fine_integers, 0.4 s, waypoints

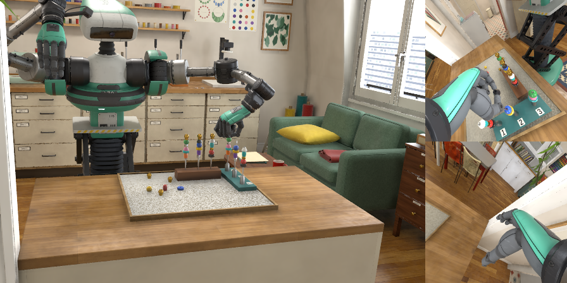R 575 -176 424, 0 0 -100, 100 0 0, 96, tips 15 -12 123, 21 106 124, 4 106 125, -13 107 122, -28 104 102. L 467 393 178, -18 0 -98, 6 100 -1, 6, tips 18 -32 106, 18 -61 108, 6 -44 67, -10 -42 59, -22 -40 54. Base. Camera 1923 -144 563, -92 30 -25, 30 95 5
57469,-17561,42429,22227,22187,-32,9600,1494,-1204,12306,2112,10565,12424,395,10634,12532,-1255,10669,12162,-2815,10436,10223,46703,39322,17848,-843,-29640,57,566,1817,-3182,10643,1796,-6076,10841,638,-4421,6720,-963,-4191,5931,-2169,-4028,5405,0,0,0

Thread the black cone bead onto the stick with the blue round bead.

57492,-17596,42412,22240,22204,-57,9600,1492,-1200,12307,2112,10562,12425,393,10631,12533,-1256,10666,12164,-2816,10434,10224,46654,42991,17552,-249,-29671,42,282,1723,-3272,10554,1835,-5761,10716,638,-4427,6760,-967,-4197,5923,-2152,-4030,5439,-2,1,0
